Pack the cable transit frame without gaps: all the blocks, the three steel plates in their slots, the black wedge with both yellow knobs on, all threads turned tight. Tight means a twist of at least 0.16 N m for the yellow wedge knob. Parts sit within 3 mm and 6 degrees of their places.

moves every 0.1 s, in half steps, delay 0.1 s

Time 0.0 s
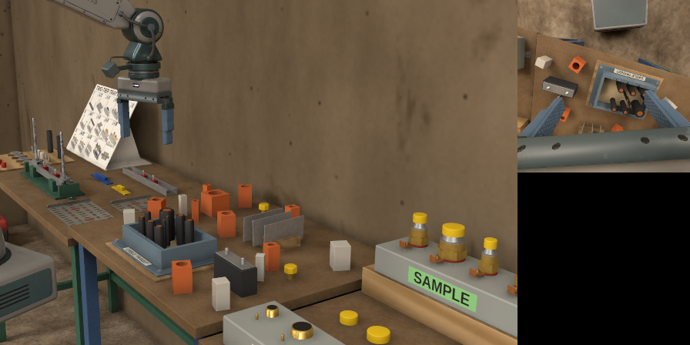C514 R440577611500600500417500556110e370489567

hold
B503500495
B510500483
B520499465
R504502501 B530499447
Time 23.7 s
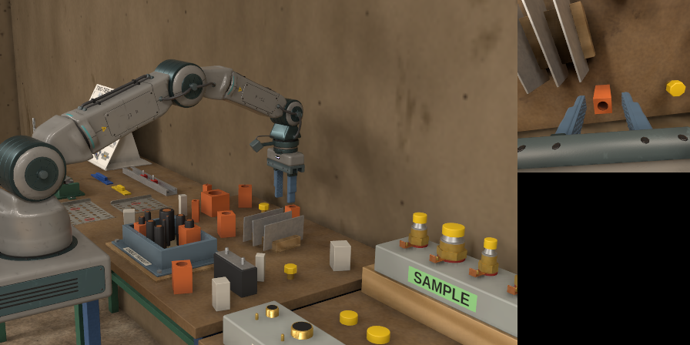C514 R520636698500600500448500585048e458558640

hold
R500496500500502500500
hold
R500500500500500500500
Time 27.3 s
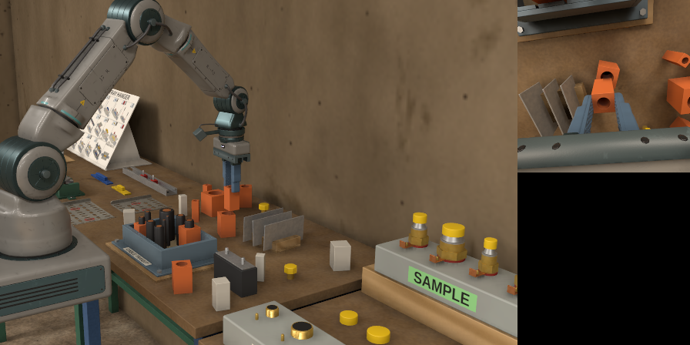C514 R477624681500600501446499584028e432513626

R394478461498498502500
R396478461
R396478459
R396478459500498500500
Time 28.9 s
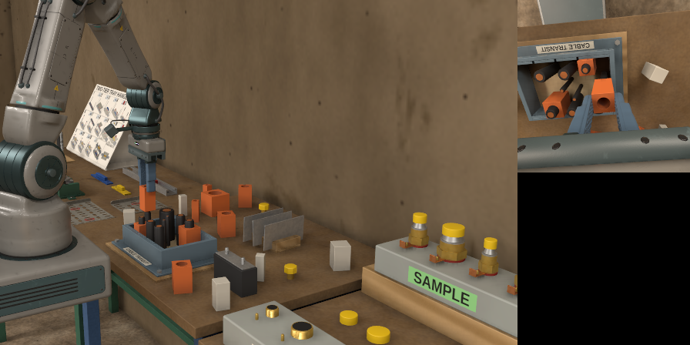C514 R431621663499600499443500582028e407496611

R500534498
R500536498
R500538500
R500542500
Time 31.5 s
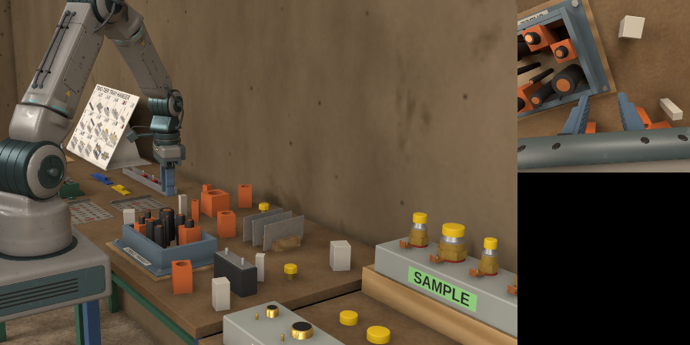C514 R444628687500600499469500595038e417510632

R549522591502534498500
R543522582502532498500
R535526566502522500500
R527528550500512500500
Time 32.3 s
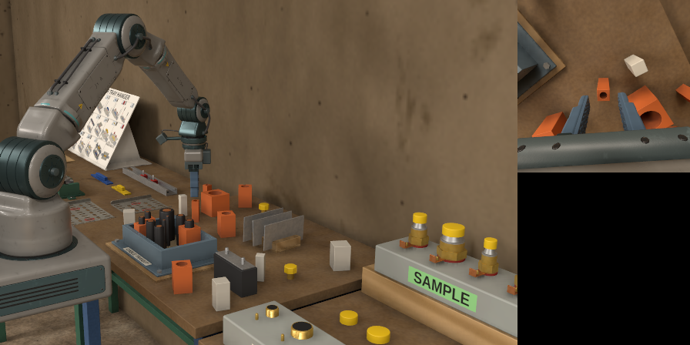C514 R456636709500600499494501600038e422525647

hold
R502514500502504500500
R502526500502506500500
R502534498500508500500
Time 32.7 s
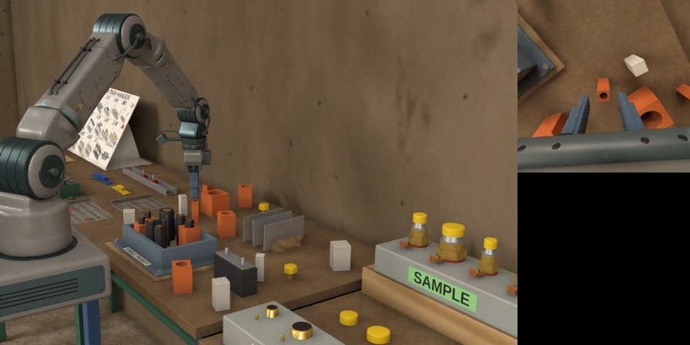C514 R456638709500600500496500600038e423526648

R502530500500508500500
R502520498
hold
R500500500
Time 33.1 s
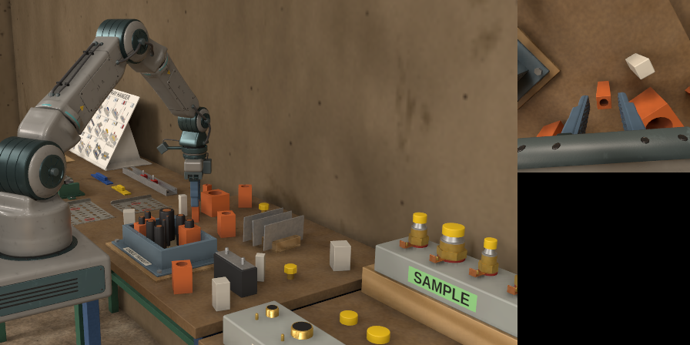C514 R457643709500600500500500600038e423529649

R498500500500500500461
hold
hold
hold
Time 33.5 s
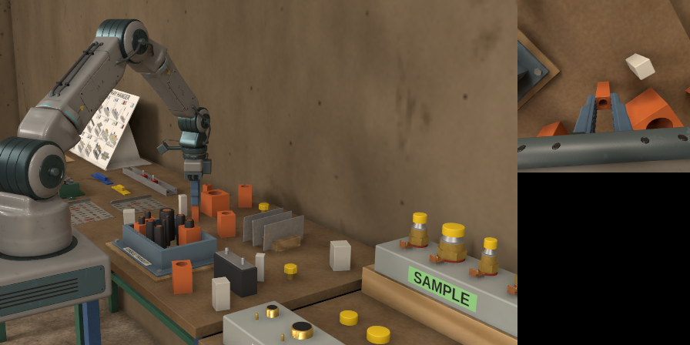C514 R456643709500600500500500600018e423529649

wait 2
R498472490
R496446476
R491428446500490500500
R483432420500478500500
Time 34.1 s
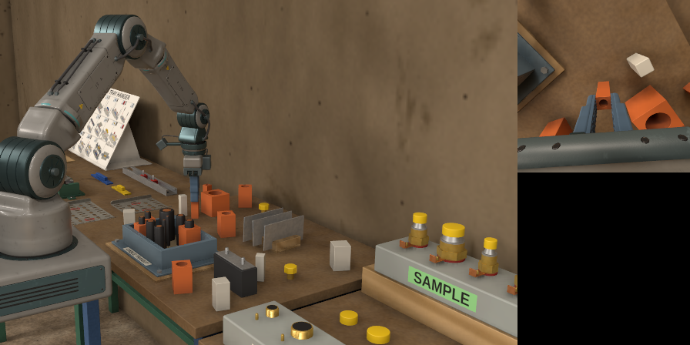C514 R456636706500600501499499600018e421521644

R479442402500470500500
R477450392498468500500
R477456390498468502500
R477456390498466502500
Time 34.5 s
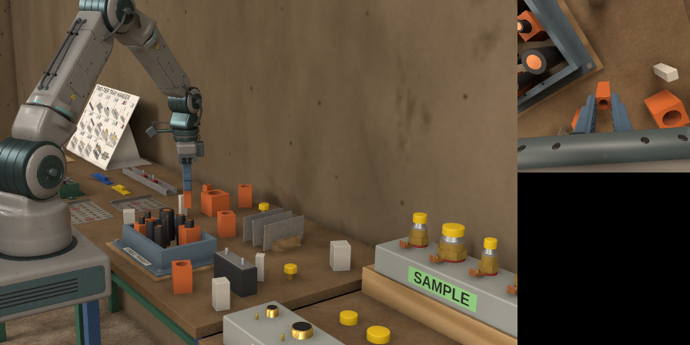C514 R452625686500600501479499598018e417506627

R477458390498466502500
R477460390498466500500
R477470392498466500500
R479484396500468500500
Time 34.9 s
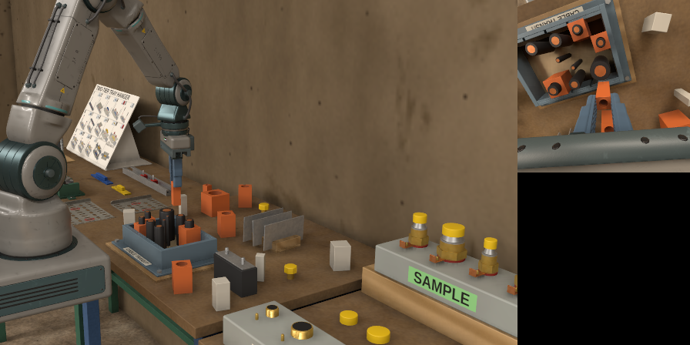C514 R447616664500600500456500590018e411496609

R483508414500476502500
R487526436498486502500
R492524466
hold
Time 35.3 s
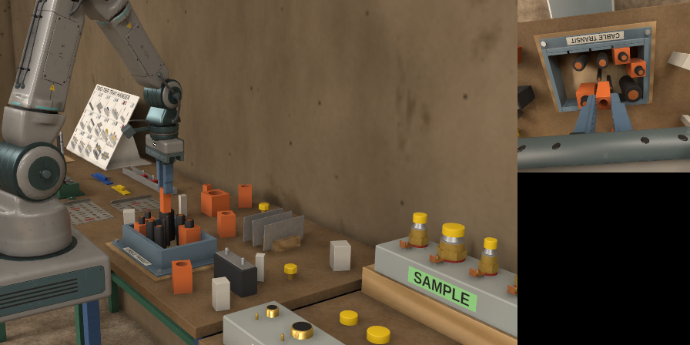C514 R444619648499600500444499583018e409494602

hold
hold
hold
R500512500
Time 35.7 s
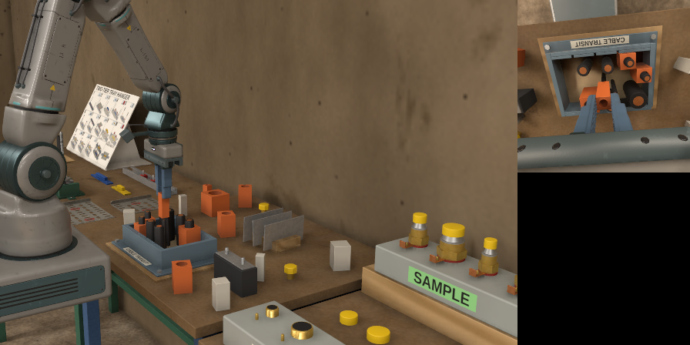C514 R443619648499600500444500583018e409494603

R500526500498498498500
R500536500
R500536500
R500536500
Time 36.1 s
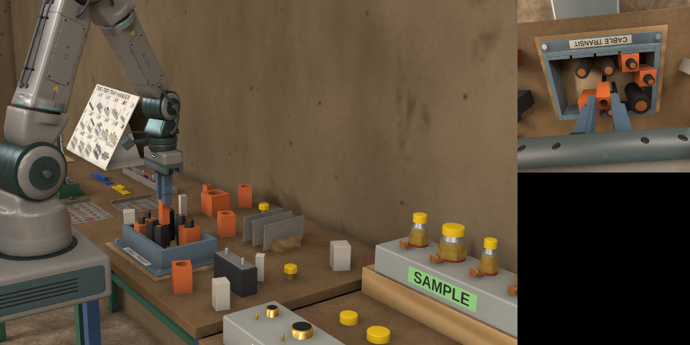C514 R443625648500600499443501582018e412496607

R500536500
R500542500
R500548500
R500552500
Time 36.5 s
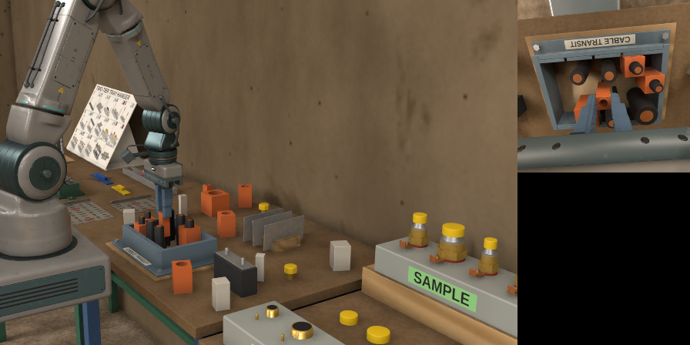C514 R443632648500600499443501582018e415498611

R500550500
R500532498
hold
hold
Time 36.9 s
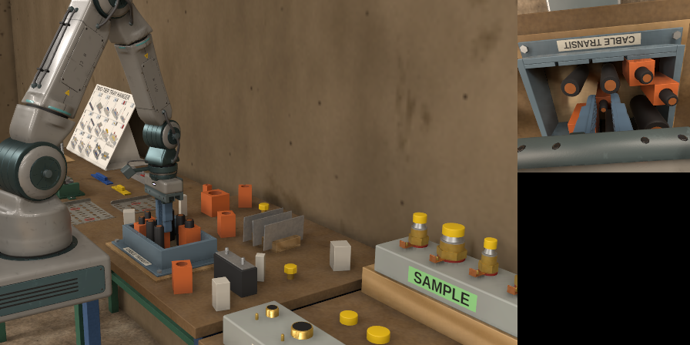C514 R443640648500600499443501582018e421502617

R500502500500500500510
R500502500500500500505
hold
hold
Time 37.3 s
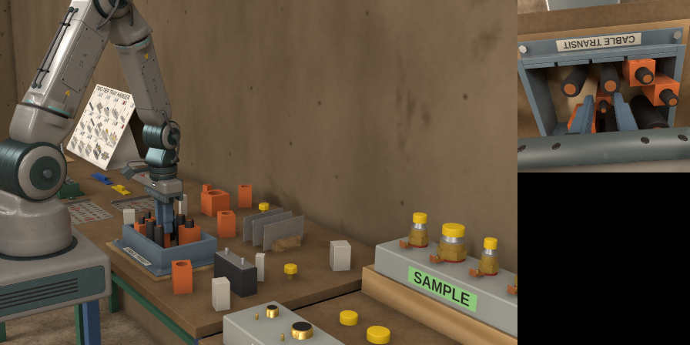C514 R443640648500600499443501582023e421502617

hold
R500500500
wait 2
R500474500
R502448494500502500535
R508428476500504500500
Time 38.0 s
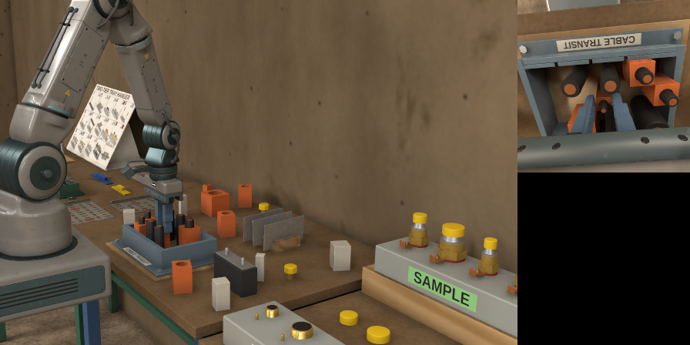C514 R443639648500600499443501582023e420502616

R515428452500510502500
R523450426500516502500
R529480406498522504500
R533502398498524504500
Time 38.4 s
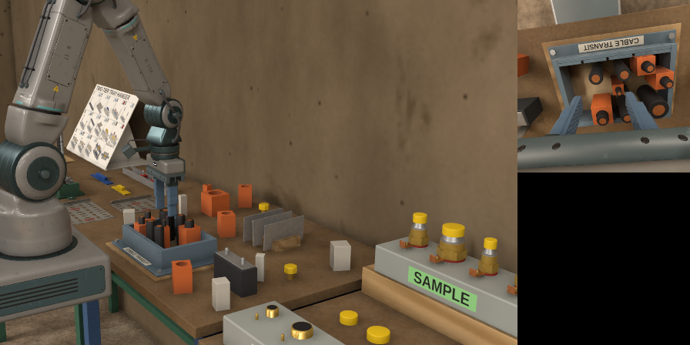C514 R447625637499600499450500587058e412494601

R535510396498524504500
R533512396498524502500
R533512396498524502500
R531522400498524502500
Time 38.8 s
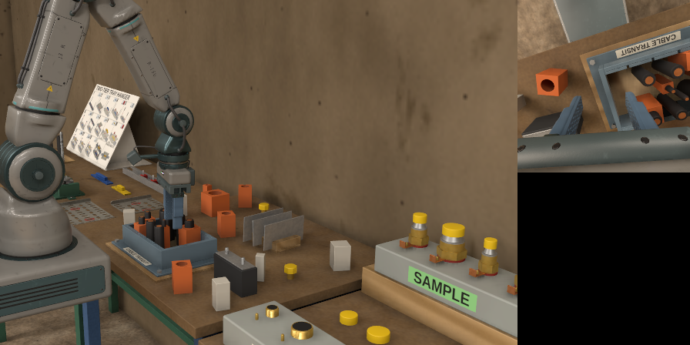C514 R453627618497600499463500593058e414494596

R529532404498522502500
R523540424498514502500
R517538448500508500500
R508524474
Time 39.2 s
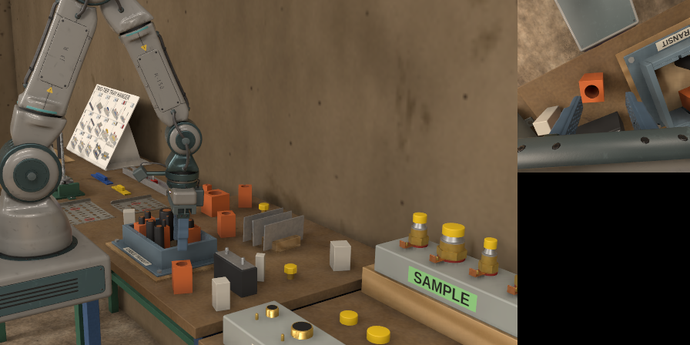C514 R459634599494600499478500597058e425497592

R502510490
hold
R500500500
hold
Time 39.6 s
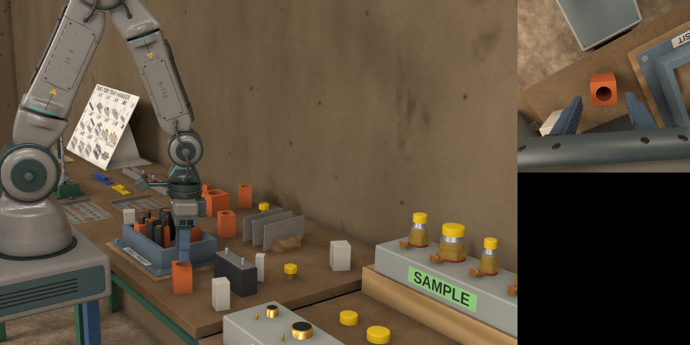C514 R459636597495600499478500598058e426497591

R500506500
R498520500
R498534500
R498538500498500500500
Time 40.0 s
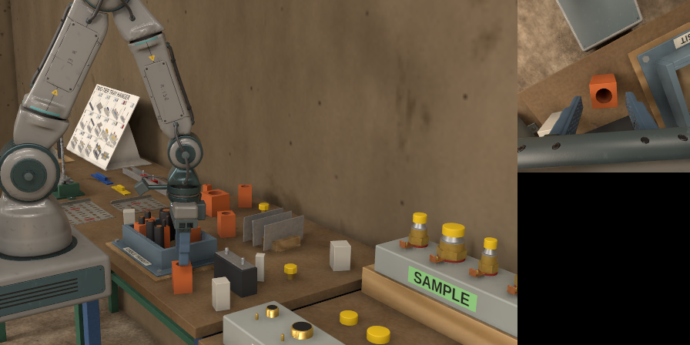C514 R459638597495600499478500598058e428498592

R498528500
R498514502
hold
R500500500
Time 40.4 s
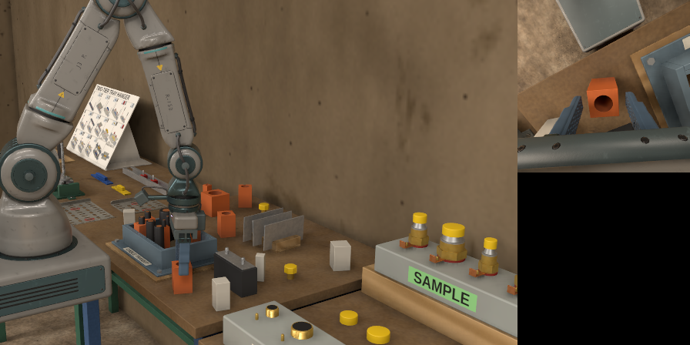C514 R459643597495600498478501598058e434501594

R500500500500500500460
R500500500500500500460
R500500500500500500460
hold
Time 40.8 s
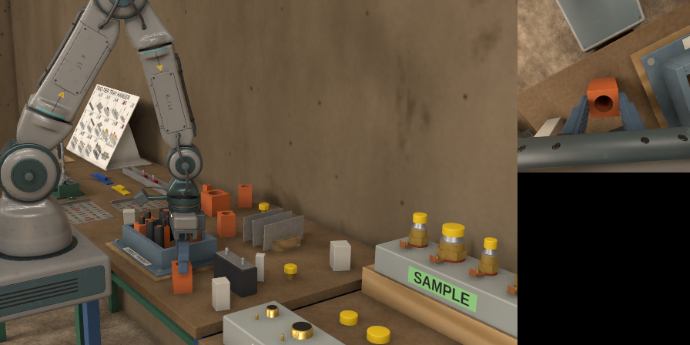C514 R459643597495600498478501598039e434501594

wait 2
R498476506
R494454516
R484434538500494500500
R475432558500486500500
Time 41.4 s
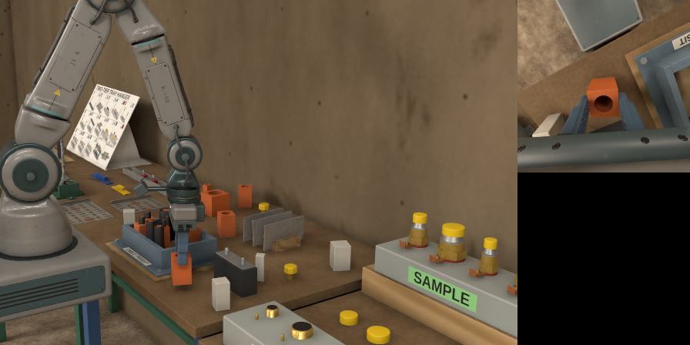C514 R457636600495600498477501597039e425497594

R469438576500478500500
R465446584502476502500
R463452588502474502500
R463456588500472502500
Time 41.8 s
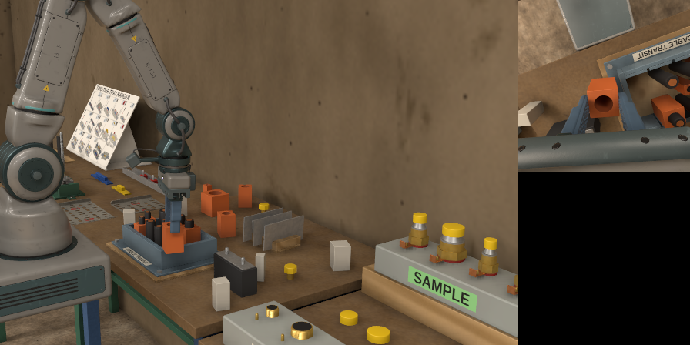C514 R451624616495600498462500592039e411493594

R461460588500470500500
R463468584500470502500
R469484572502478502500
R477502554
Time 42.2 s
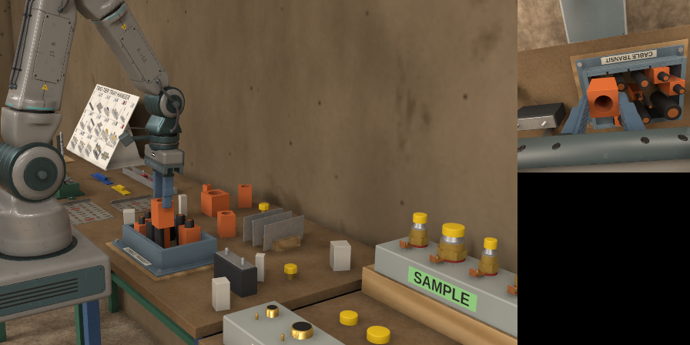C514 R444618631495600496446501584039e406492595

R488506530502496500500
hold
R500500500500500500500
hold
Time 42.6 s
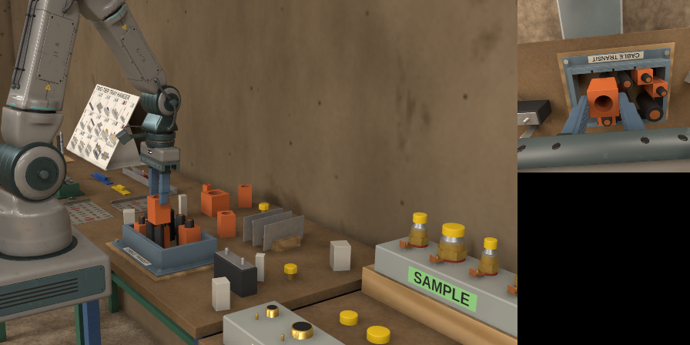C514 R442619636495600497443500582039e407492597

hold
R498512498
R498524498500500498500
R498534498
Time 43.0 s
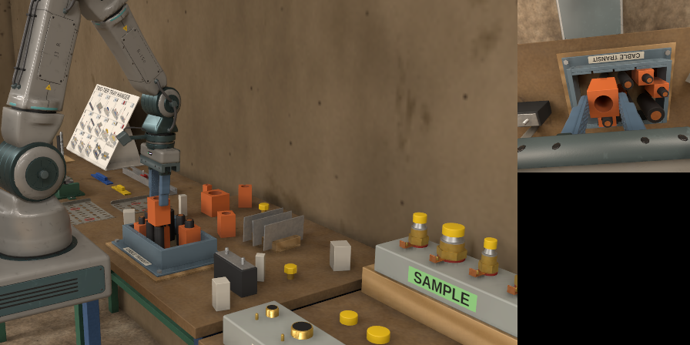C514 R442621636495600496444500583039e408493599

R500536500
R500536498
R500538500
R500542500
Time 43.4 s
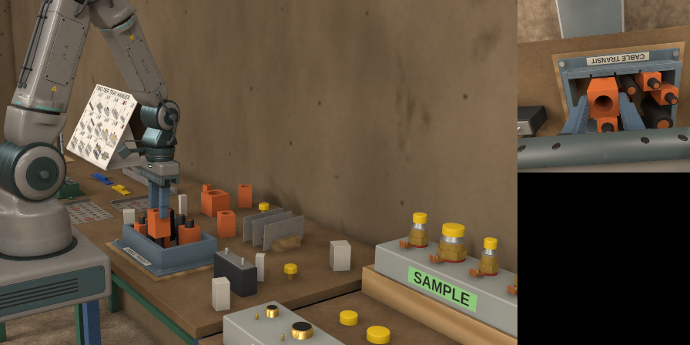C514 R442628636496600496444500583039e412495603

R500548498
R500552498
R500550500
R500532500498500500500
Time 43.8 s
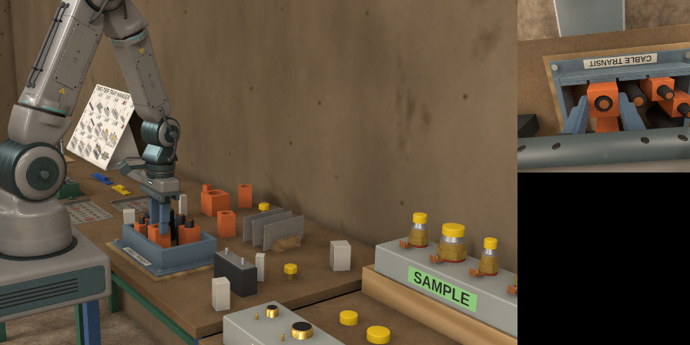C514 R442639636496600496443500583039e421500611

hold
hold
R500500500500500500510
R500500500500500500505
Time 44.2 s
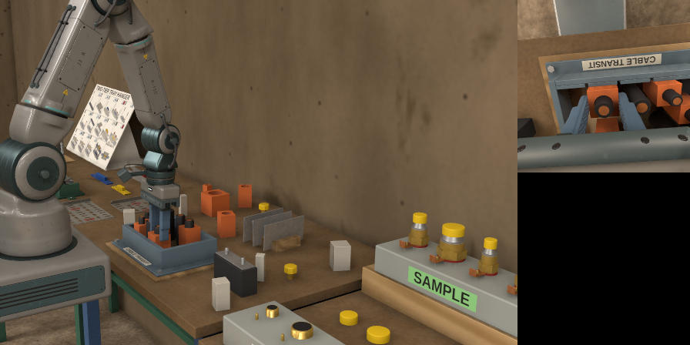C514 R442640636496600496444501583048e422501612

R498500502
hold
hold
hold
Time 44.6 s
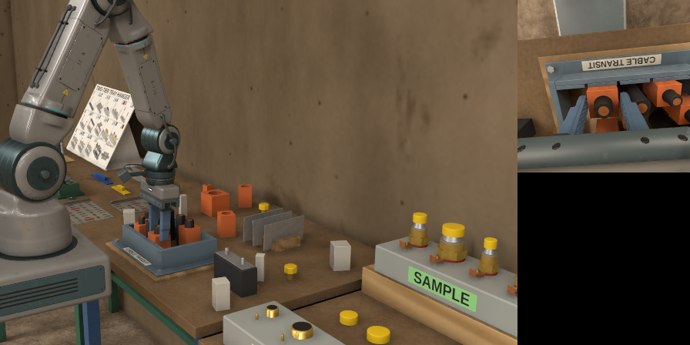C514 R442640636496600496444501583044e421501613

hold
hold
R500470500
R502436502
R506406508
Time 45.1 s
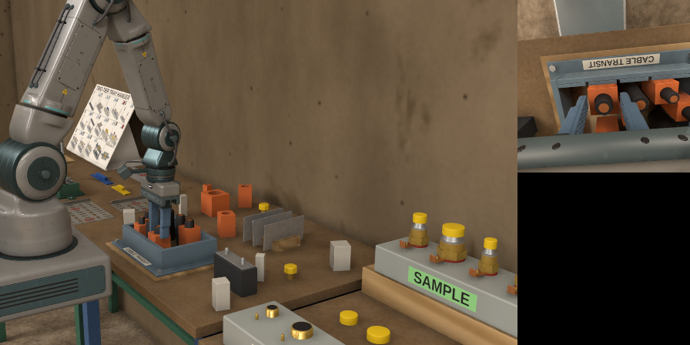C514 R442637636496600496443501583044e420500611

R516402520500502500514
R537430548500508500500
R557472575502516498500
R569512591502520498500
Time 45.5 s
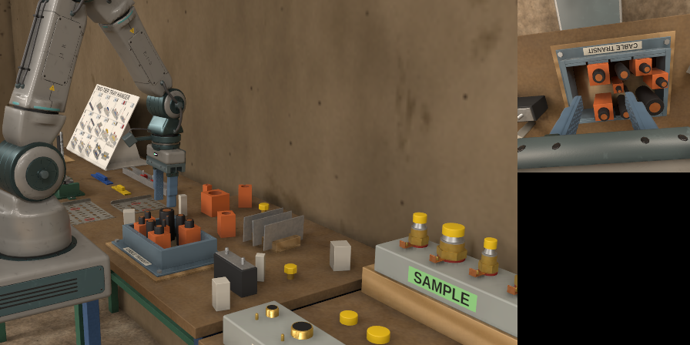C514 R448620645496600497448501585058e412495604

R569532593502520498500
R567540591502520496500
R569544591502520496500
R571544593502518496500
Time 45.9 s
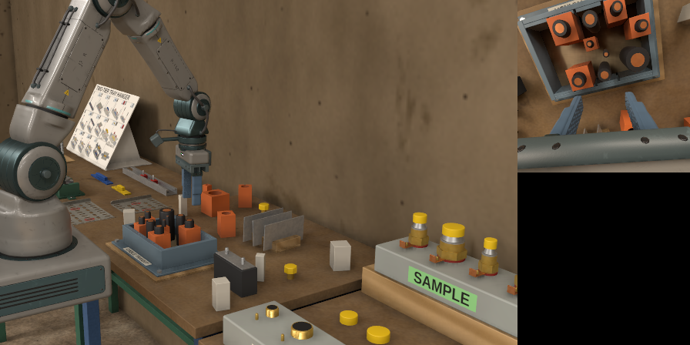C514 R462627663498600498461501592058e424505619

R569542591502518496500
R561538583504516496500
R551532569504514496500
R532520540502508498500
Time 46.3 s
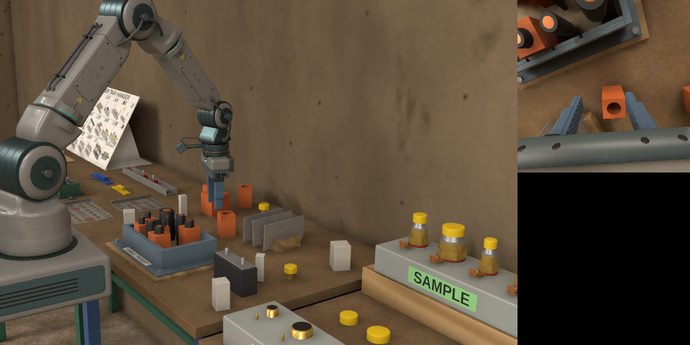C514 R474635680500600500471500596058e432517631

hold
hold
hold
hold
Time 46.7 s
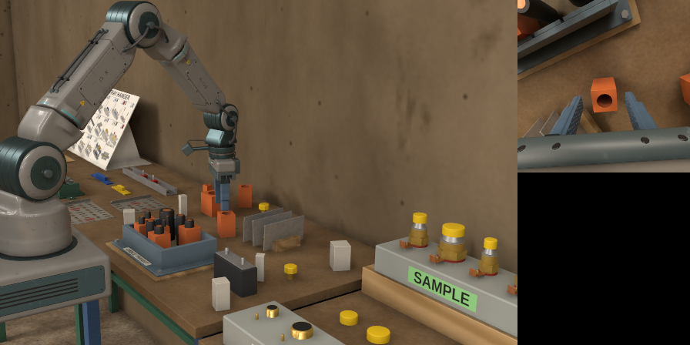C514 R476636682500600500473500596058e433518633

R500514500
R500528500
R500536498
R500532500500498500500
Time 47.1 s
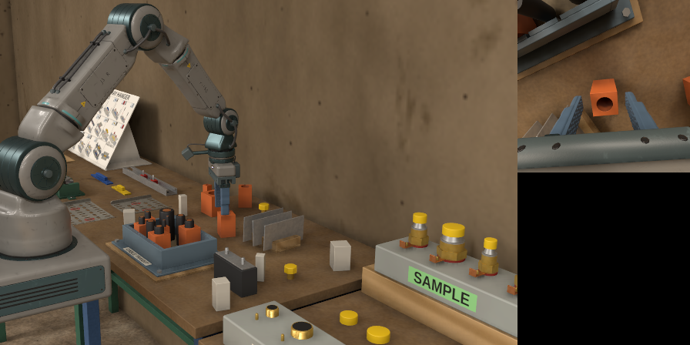C514 R476640682500600500472500596058e434521634

R500522498
hold
hold
R500498500500500500460
